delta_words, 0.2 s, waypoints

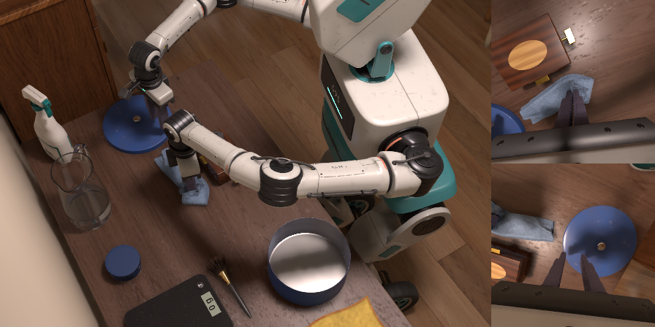R -275 1461 1102, 1 100 0, -67 0 74, 35. L -182 1487 907, 0 100 0, 27 0 -96, 4. Base. Camera 1523, -2 84 55, 100 3 0

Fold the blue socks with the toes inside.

R right 0 L down 3 away 1 tipaway 0 open 2 B500500500
